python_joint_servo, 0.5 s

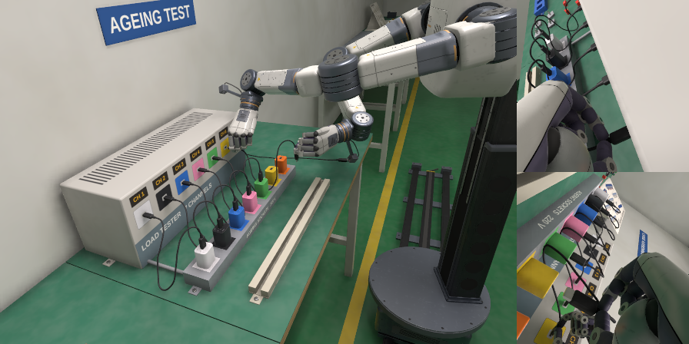R joints 66 3 -115 96 -30 -74 25, 528 139 146, 98 -15 -12, 15 99 0, 0, tips 17 37 107, 19 51 109, 7 45 62, -10 44 56, -22 42 50. L joints 77 5 -90 46 48 -94 123, 704 130 127, 9 -4 -100, -22 -98 2, 0, tips 17 -35 107, 19 -49 108, 7 -46 62, -10 -44 55, -22 -42 51. Torso joints 759. Base. Camera 464 1112 608, 16 -86 -49, -99 -14 -7
right.servo_j([1.144, 0.053, -2.015, 1.669, -0.515, -1.298, 0.437])
right.gripper.move(0.000)
right.move_thumb(0.017, 0.037, 0.107)
right.move_index(0.019, 0.051, 0.109)
right.move_middle(0.007, 0.045, 0.062)
right.move_ring(-0.010, 0.044, 0.056)
right.move_little(-0.022, 0.042, 0.050)
left.servo_j([1.337, 0.090, -1.568, 0.809, 0.830, -1.647, 2.144])
left.gripper.move(0.000)
left.move_thumb(0.017, -0.035, 0.107)
left.move_index(0.019, -0.049, 0.108)
left.move_middle(0.007, -0.046, 0.062)
left.move_ring(-0.010, -0.044, 0.055)
left.move_little(-0.022, -0.042, 0.051)
torso.move(0.759)
base.move(0.000, 0.000, 0.000)

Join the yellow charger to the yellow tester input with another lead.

right.move_thumb(0.019, 0.049, 0.100)
right.move_index(0.022, 0.040, 0.101)
right.move_ring(-0.010, 0.044, 0.055)
left.servo_j([1.339, 0.053, -1.567, 0.736, 0.826, -1.627, 2.119])
left.move_thumb(0.019, -0.048, 0.100)
left.move_index(0.022, -0.038, 0.100)
left.move_ring(-0.011, -0.043, 0.055)
